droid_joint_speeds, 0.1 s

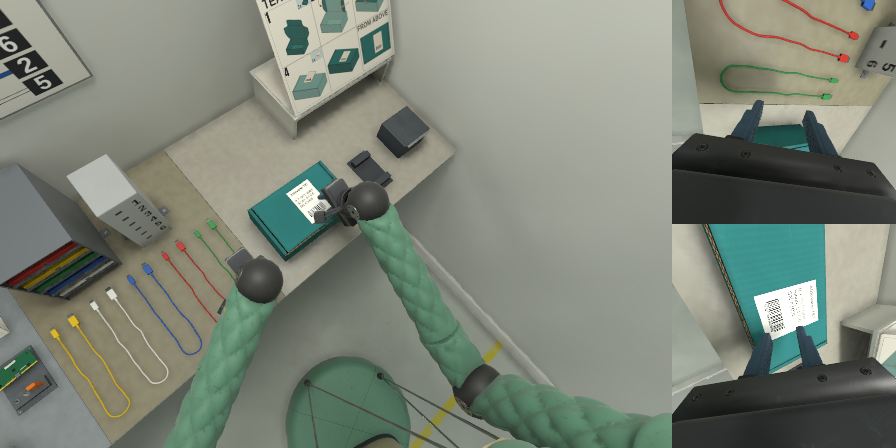R joints 3 0 -13 110 4 -85 84, 696 -98 131, 44 15 -88, 84 29 47, 34. L joints 8 26 -37 117 5 -93 -31, 615 159 112, 39 13 -91, 87 28 41, 56. Torso joints 945. Base. Camera 411 127 956, 25 -25 -93, -40 -91 14

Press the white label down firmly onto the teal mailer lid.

[-0.08, 0.17, 0.24, 0.35, 0.24, -0.26, -0.13, 0.51, 0.00, 0.00, 0.01, 0.00, 0.02, 0.00, 0.00, 0.49, 0.000, 0.000, 0.000, 0.00]
